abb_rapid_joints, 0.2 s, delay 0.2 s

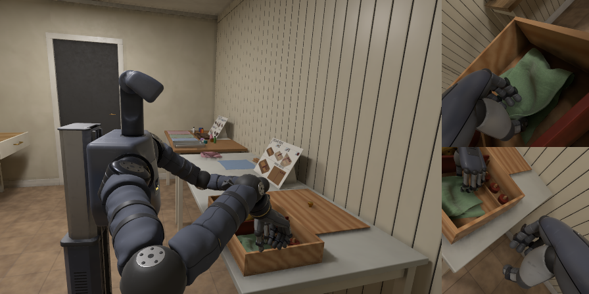R joints 68 73 -63 129 74 -65 26, 455 -232 182, 0 0 -100, 86 51 0, 29, tips 15 25 124, 21 69 125, 5 69 125, -12 69 121, -28 71 109. L joints 49 26 -51 83 85 -74 -54, 524 40 31, -1 -10 -99, 7 99 -10, 27, tips 15 -26 125, 21 -67 125, 4 -68 125, -13 -68 122, -28 -70 109. Torso joints 663. Base. Camera 223 -880 605, 13 97 -21, 99 -13 4
T_ROB_R: MoveAbsJ [68.3,73.0,-62.7,128.9,74.0,-65.1,26.0], vmax, fine, tool0;
T_ROB_R: g_MoveTo 28.6;
T_ROB_R: Set_thumb [14.9,25.2,124.2];
T_ROB_R: Set_index [21.0,68.6,125.1];
T_ROB_R: Set_middle [4.5,69.0,125.5];
T_ROB_R: Set_ring [-12.4,69.3,121.5];
T_ROB_R: Set_little [-27.8,71.0,108.8];
T_ROB_L: MoveAbsJ [48.6,25.5,-51.2,83.2,85.4,-74.2,-54.5], vmax, fine, tool0;
T_ROB_L: g_MoveTo 26.8;
T_ROB_L: Set_thumb [15.1,-25.8,124.5];
T_ROB_L: Set_index [21.0,-67.5,125.2];
T_ROB_L: Set_middle [4.1,-67.7,125.4];
T_ROB_L: Set_ring [-12.9,-67.8,122.1];
T_ROB_L: Set_little [-27.5,-69.9,109.2];
Set_torso [663.3];
Set_base [0.0,0.0,0.0];

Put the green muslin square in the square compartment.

T_ROB_R: g_MoveTo 28.5;
T_ROB_R: Set_thumb [15.0,24.8,124.3];
T_ROB_R: Set_index [21.0,69.2,125.1];
T_ROB_R: Set_middle [4.5,68.9,125.5];
T_ROB_R: Set_ring [-13.0,69.5,121.9];
T_ROB_R: Set_little [-27.7,71.1,108.8];
T_ROB_L: MoveAbsJ [48.8,25.6,-51.1,83.3,85.5,-74.3,-54.3], vmax, fine, tool0;
T_ROB_L: g_MoveTo 26.2;
T_ROB_L: Set_thumb [15.1,-26.4,124.6];
T_ROB_L: Set_index [21.6,-68.1,125.1];
T_ROB_L: Set_middle [4.0,-67.4,125.5];
T_ROB_L: Set_ring [-12.9,-67.9,122.1];
T_ROB_L: Set_little [-27.9,-69.4,109.6];
Set_base [0.1,0.0,0.0];
